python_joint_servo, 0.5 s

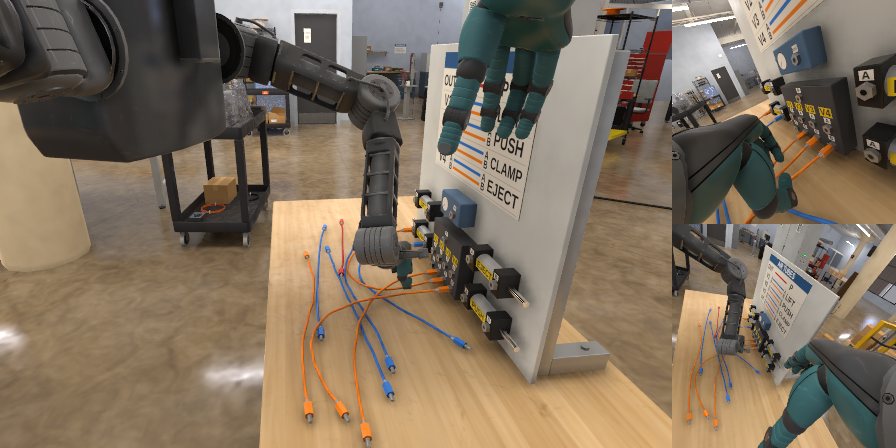R joints 107 62 -94 95 -53 75 148, 512 -244 513, -17 7 -98, 39 92 0, 96, tips 15 -12 123, 21 106 124, 4 106 125, -13 107 122. L joints 72 20 -125 90 -128 103 4, 449 224 89, 26 26 -93, 5 -96 -26, 8, tips 17 -30 106, 18 -64 108, 6 -43 74, -10 -40 66. Torso joints 570. Base. Camera 478 -629 575, -22 90 -38, 97 24 0
right.servo_j([1.869, 1.086, -1.640, 1.652, -0.923, 1.300, 2.584])
right.gripper.move(0.096)
right.move_thumb(0.015, -0.012, 0.123)
right.move_index(0.021, 0.106, 0.124)
right.move_middle(0.004, 0.106, 0.125)
right.move_ring(-0.013, 0.107, 0.122)
left.servo_j([1.257, 0.344, -2.183, 1.576, -2.228, 1.798, 0.077])
left.gripper.move(0.008)
left.move_thumb(0.017, -0.030, 0.106)
left.move_index(0.018, -0.064, 0.108)
left.move_middle(0.006, -0.043, 0.074)
left.move_ring(-0.010, -0.040, 0.066)
torso.move(0.570)
base.move(0.000, 0.000, 0.000)

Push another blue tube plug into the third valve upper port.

left.servo_j([1.315, 0.337, -2.252, 1.710, -2.399, 1.625, -0.034])
left.move_middle(0.006, -0.044, 0.074)
left.move_ring(-0.010, -0.040, 0.065)
